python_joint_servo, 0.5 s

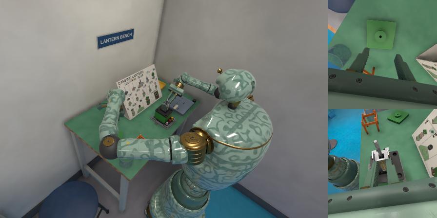R joints 58 42 -52 90 139 -90 -43, 479 -120 163, -18 80 -57, 98 21 -1, 18. L joints 79 49 -72 93 117 -115 -58, 518 288 145, 0 0 -100, 67 -74 0, 58. Torso joints 324. Base. Camera -41 649 923, 43 -60 -67, -68 -70 20
right.servo_j([1.010, 0.742, -0.916, 1.569, 2.430, -1.565, -0.753])
right.gripper.move(0.018)
left.servo_j([1.374, 0.854, -1.256, 1.621, 2.035, -2.015, -1.010])
left.gripper.move(0.058)
torso.move(0.324)
base.move(0.000, 0.000, 0.000)

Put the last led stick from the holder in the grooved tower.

right.servo_j([1.006, 0.743, -0.915, 1.569, 2.431, -1.564, -0.756])
right.gripper.move(0.033)
